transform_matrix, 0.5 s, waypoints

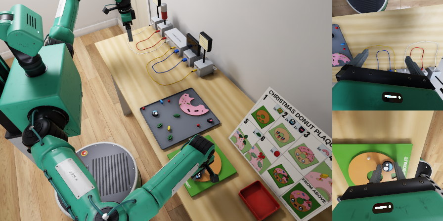R 582 -389 34, 0 -1 -100, -90 -43 0, 38. L 421 353 260, 0 0 -100, 0 100 0, 110. Base. Camera 425 -756 925, 9 63 -77, 98 -20 -6
right matrix: 0.427 -0.904 -0.003 0.582 -0.904 -0.427 -0.005 -0.389 0.004 0.005 -1.000 0.034; gripper: 0.038
left matrix: -1.000 -0.001 -0.002 0.421 -0.001 1.000 -0.001 0.353 0.002 -0.001 -1.000 0.260; gripper: 0.110
base: 0.000 0.000 0.000

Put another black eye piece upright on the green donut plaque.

right matrix: 0.427 -0.904 -0.001 0.579 -0.904 -0.427 -0.005 -0.380 0.004 0.003 -1.000 0.055; gripper: 0.037
left matrix: -1.000 -0.001 -0.001 0.421 -0.001 1.000 -0.001 0.353 0.001 -0.001 -1.000 0.260
